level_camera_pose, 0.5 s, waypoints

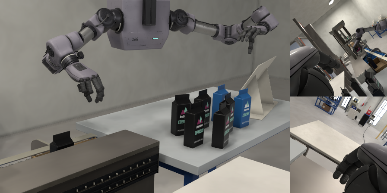R -170 341 1324, 24 97 -1, 74 -19 -65, 32, tips 14 23 124, 23 71 125, 5 70 125, -11 40 66, -27 37 59. L 485 201 1864, -39 82 -41, 57 57 59, 96, tips 15 12 123, 26 -106 124, 5 -106 125, -16 -106 122, -40 -102 103. Base. Camera 1354, 1 24 97, 100 -3 0
R458585581524597499574481435032t500500500i500500500m500500500r500500500l500500500 L621550716461582459557557559096t500500500i500500500m500500500r500500500l500500500 B500500500

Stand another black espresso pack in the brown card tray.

R506583600525597499575480437032 Lm500501500r500499500
